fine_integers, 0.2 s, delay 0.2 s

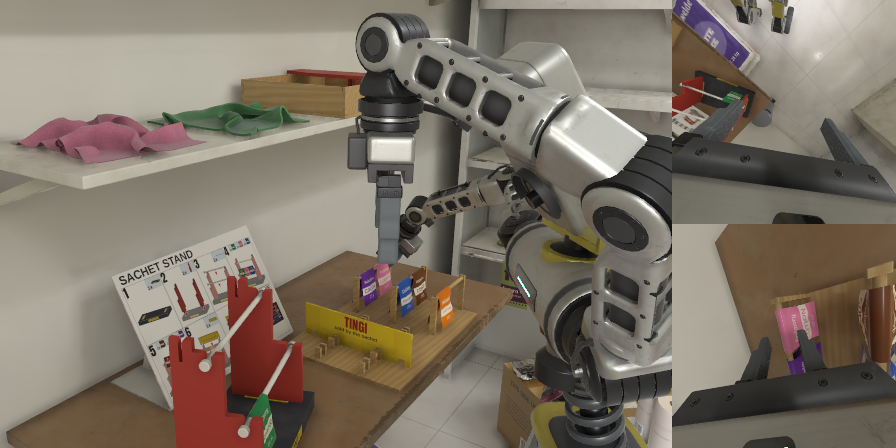R 284 -775 138, 36 -47 -81, -71 43 -57, 38. L 339 219 542, 0 0 -100, 0 100 0, 110. Base. Camera 374 902 774, 3 -95 -31, -100 -4 1
28379,-77544,13763,-13327,25558,-9306,3761,33902,21868,54247,-3,31415,0,11000,0,0,0

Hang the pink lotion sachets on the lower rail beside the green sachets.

29221,-78546,11849,-13316,25578,-9180,5661,33905,21864,54248,-4,31418,2,11000,-18,1,-1
